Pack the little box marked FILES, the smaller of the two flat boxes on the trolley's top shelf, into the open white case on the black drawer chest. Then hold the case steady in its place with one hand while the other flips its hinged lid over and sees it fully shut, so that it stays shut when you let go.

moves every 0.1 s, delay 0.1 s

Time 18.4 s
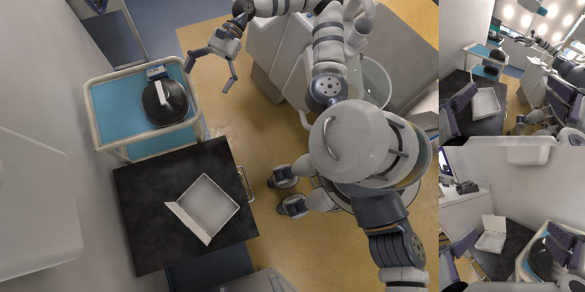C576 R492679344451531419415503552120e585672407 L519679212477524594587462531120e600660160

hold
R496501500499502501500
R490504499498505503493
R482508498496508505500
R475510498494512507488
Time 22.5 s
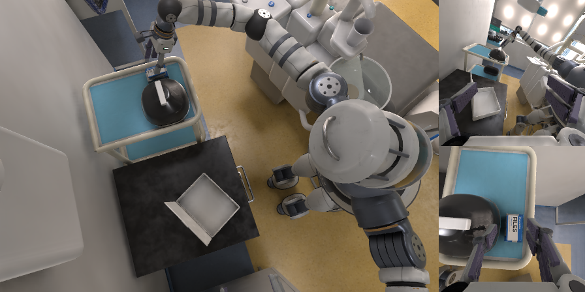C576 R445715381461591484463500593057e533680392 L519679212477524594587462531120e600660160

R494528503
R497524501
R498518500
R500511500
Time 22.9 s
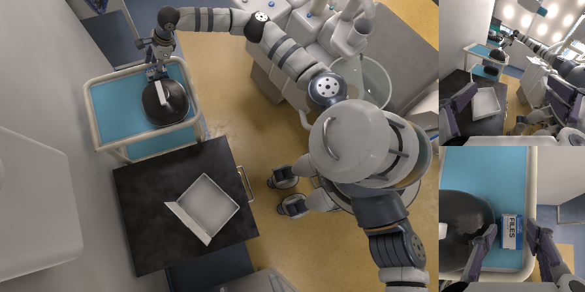C576 R443724382461591485465500593057e532682392 L519679212477524594587462531120e600660160

hold
hold
R500500500500500500476
hold
hold
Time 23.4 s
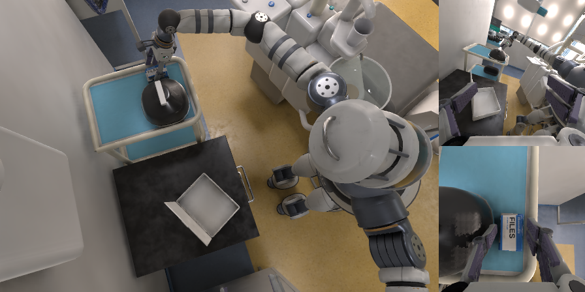C576 R443725382461591485465500594057e533682392 L519679212477524594587462531120e600660160

hold
hold
hold
hold
R500500500500500500493
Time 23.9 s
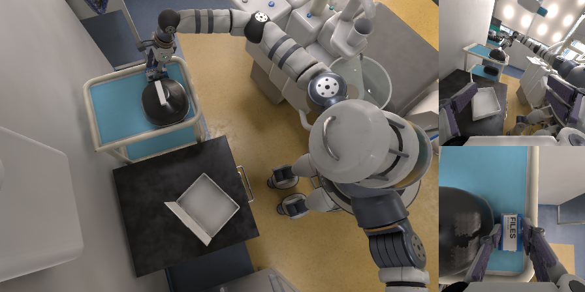C576 R443725382461591485465500594039e533682392 L519679212477524594587462530120e600660160

R500500500500500500504
hold
hold
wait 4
R500489500 L498505502498498499500
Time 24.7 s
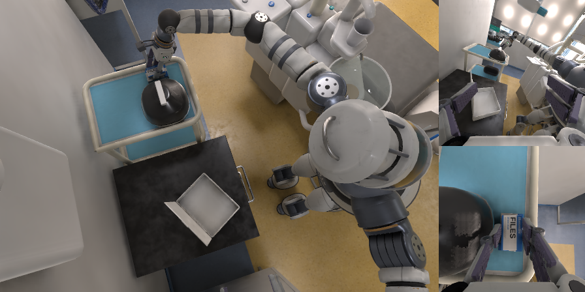C576 R443725382461591485465500594039e533682392 L519679212477524594587462530120e600660160

R500477499 L496510505496495498492
R502462495 L494518509494492497500
R504455490500499500500 L492523512492490496487
R507449482500497500500 L490527514490488495500
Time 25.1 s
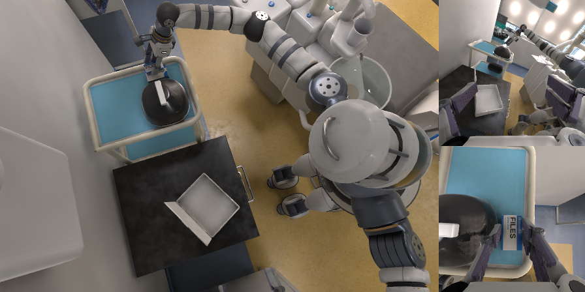C576 R444713380460591485464500593039e532679391 L517685215470531590583461541120e601659160

R510450475500496500500 L490529514489487495481
R516460464500494500500 L490530515488486495500
R522474455500492499500 L491529515488486494495
R525489449500491499500 L492529516488486494500
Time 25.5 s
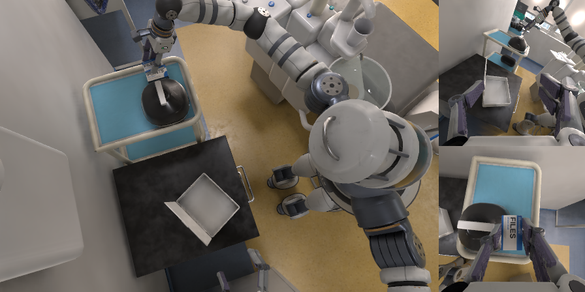C576 R450698368461590483458499591039e531675391 L513696221459546578571463560096e601655161

R526497447499490499500e502503502 L494529516489486494494
R527502445499490499500e501504501 L496530517489487495500
R528502444499489499500e496504497 L499530518489487495494
R528502443499489499500 L501530519488487495500
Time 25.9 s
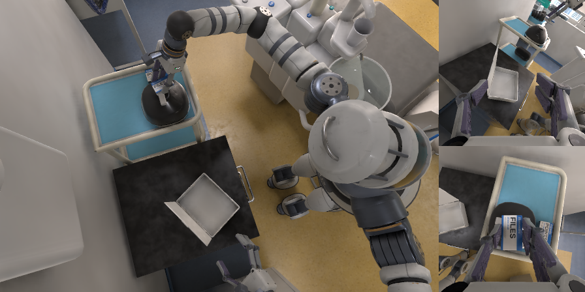C576 R460697348463591479447498585039e532676391 L511707228450560563557467576084e596645166

R527503444499489499500 L503530520488486494495
R527503445499490499500 L505529520489486494500
R528502444499490499500 L507530521489486494494
R528502444499489499500 L510531522489487494500e460469560
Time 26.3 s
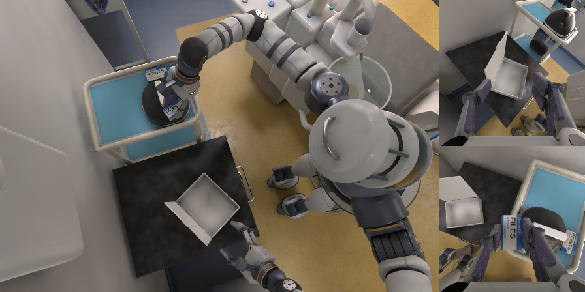C576 R470698327466591474437498578039e528676388 L513719235446571544540475588073e583630182

R528503444499489499500 L511531523488487494495e460478564
R527506445499490499500 L514531523488487494500e462488562
R526511445499490499500 L516530523488487495494e464496561
R523519447499491499500 L518530525489487495500e466503561
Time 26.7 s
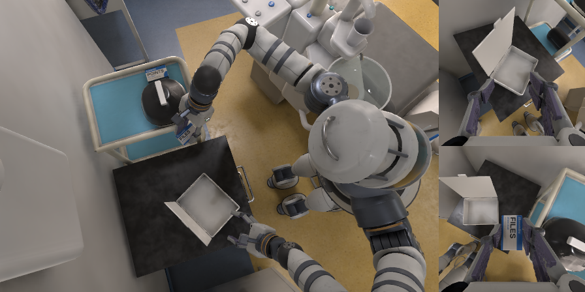C576 R480700306470591470427499569039e521676380 L517730244445581523522487597062e568624206

R520529450499492499500 L519531526489487494495e469510560
R516538456499493499500 L521531526489487494500e472516557
R513544460499494500500 L521529526489487494495e475521552
R510549466499496500500 L520528524490488495500e477526543
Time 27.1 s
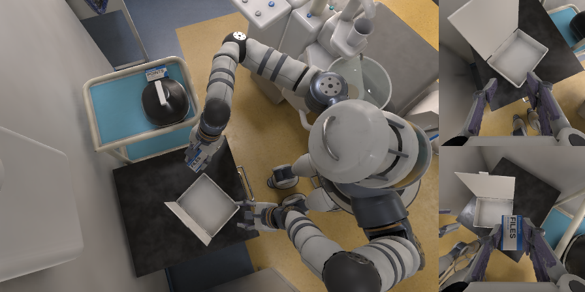C576 R487713289474591468421499562039e515681371 L525742254449586501504501600052e557630228

R508553469499497500500 L517525522491489495500e480528533
R507554471499497500500 L513519516494492496500e485524520
R506553470499497500500 L509512512496494497500e490517512
R506550472499497500500 L505507505e495510507
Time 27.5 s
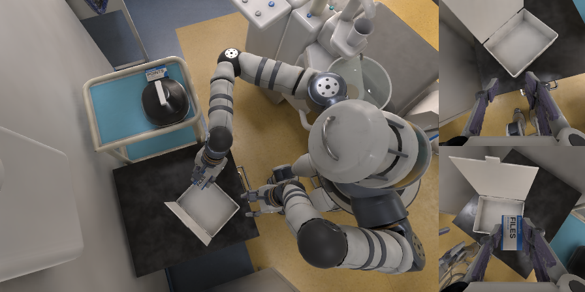C576 R489733278476591467419500558039e512691363 L530750261455588486492511599052e551639238

R506547475499497500500 L502503502e498503502
R504536481 Le499501499
R504526486
R502513492
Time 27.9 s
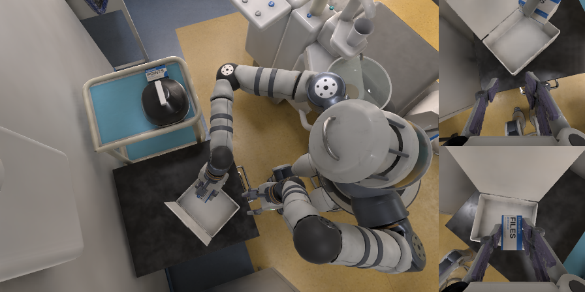C576 R491747270476591465417500556039e511698357 L531751261455588486491511599052e550640238

hold
R500501500
R500500500500499500500
hold
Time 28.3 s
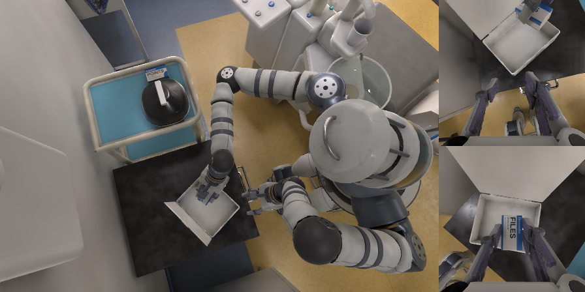C576 R491748269477591465417500556039e511699356 L531751261455588486491511599052e550640238

R500500500
hold
R500506500 L499502500
R499516498e502511498 L498505500e495508497
R497530497e504518496 L496510500e490515492
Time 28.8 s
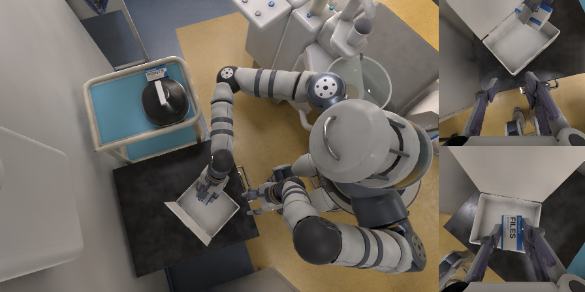C576 R491750269477591465417500556039e512700356 L530751261455588486491511599052e549641238

R495543495 L494514500e487522488
R495548495 L493515500e487524488
R496547496 L493515500e489522490
R497538498 L495513499e491520491
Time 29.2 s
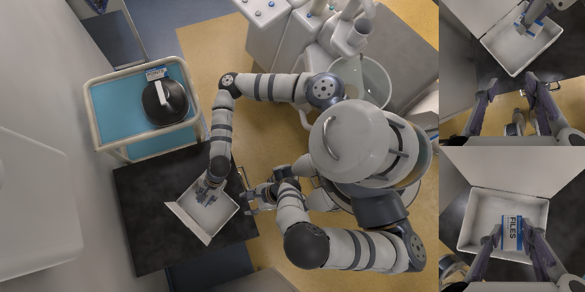C576 R489765267477591465417501556039e514708353 L528756261455588486491511599052e545649234

R499527499 L496510499e493517491
R499515499500500501517 L497505500e496510494
L499503500500500500500e498506498
hold
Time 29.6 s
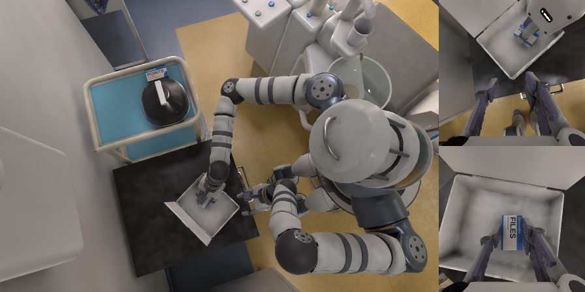C576 R489775266477591465417500555039e515712352 L527760261456588486491511599052e543654231

L500500500
hold
hold
hold
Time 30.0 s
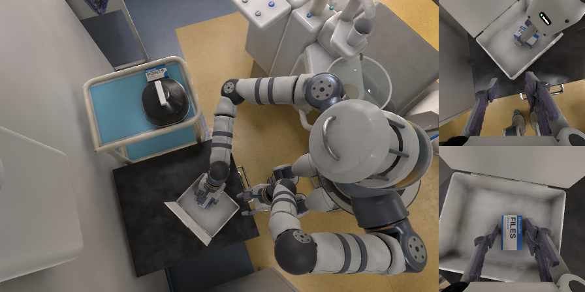C576 R489775266477591465417500556056e515711352 L527760261455588486491512599052e543654231

R500500500
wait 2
R500490500 L498502500e498506496
R500478500500500500496 L496505500e497509495
R498463497 L493508500e496514493
R496454493499500500487 L491509499e496514493
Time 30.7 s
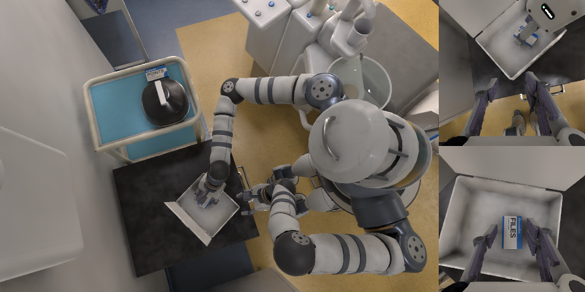C576 R489770267476591465417500556056e514708353 L526761261455588486491512599052e542656230

R494448487499499500500 L491511499e496516493
R493448483500498500484 L492512499e496517493
R489443479499498501500 L492508500e497513494
R490447479499498500490 L494510500e497511497
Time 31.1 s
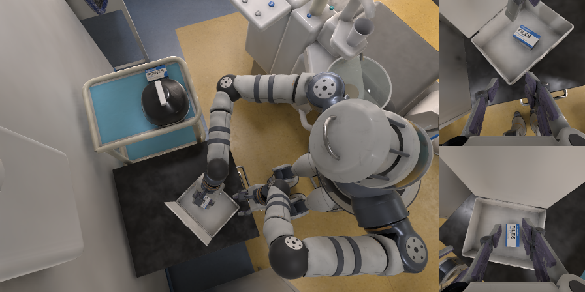C576 R486750262476590464416500554033e510699348 L522765261455588485491512599052e540662227

R490446479 L495509500
R490445479499498501490 L496506500
R488447477 L499506500
R485451475499498501500 L500505500
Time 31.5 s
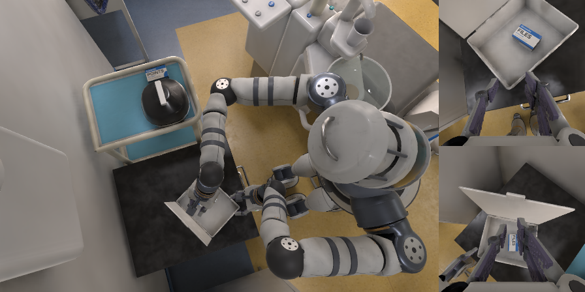C576 R483730254477590462415500553014e506690340 L520768261455588486491512599052e540665227

R477466469 L500505500
R470484465 L499504500
R471507468 L500504500
R477521476499500501497 L500504499500500500497e499507495
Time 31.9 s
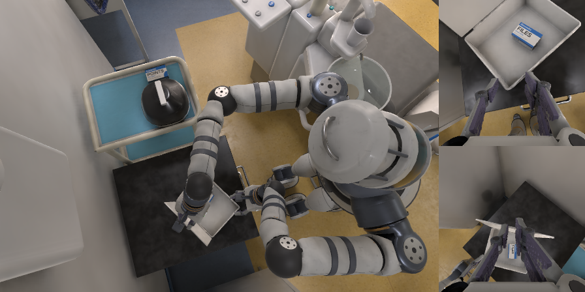C576 R474719242478590462414501551014e506683325 L520769261455588486491512599052e539666227

R486527486499501501497 Le499508494
R492523493
R497515497
R499507500500500501500
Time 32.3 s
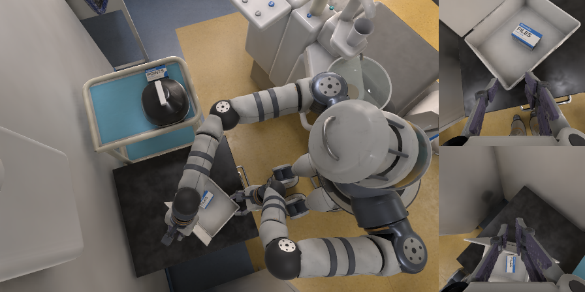C576 R469726236477589461414501552014e506686321 L520769261454588486491511599052e539667226

hold
hold
hold
L499504500500500499496
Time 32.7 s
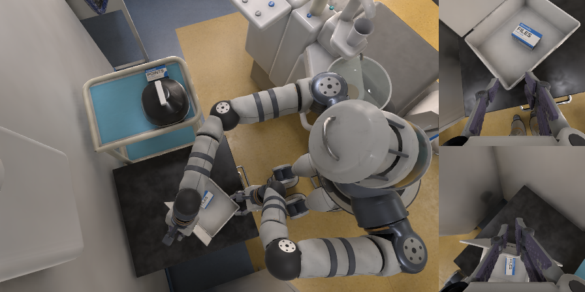C576 R469728236476589461414500552011e506687321 L521769261454588486491511599051e539667226

L499504500500500499509
hold
hold
R504499506 L499503500500499499504
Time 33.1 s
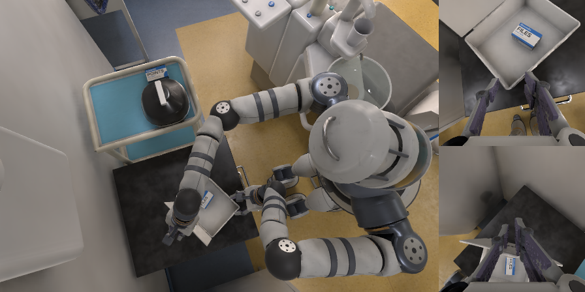C576 R469728236476589461414500552011e506687321 L521769261454588486491511599050e539667226

R509498513 L499502500
R516499523501500499500e498505525
R522502529502500498500e499507530
R525507533
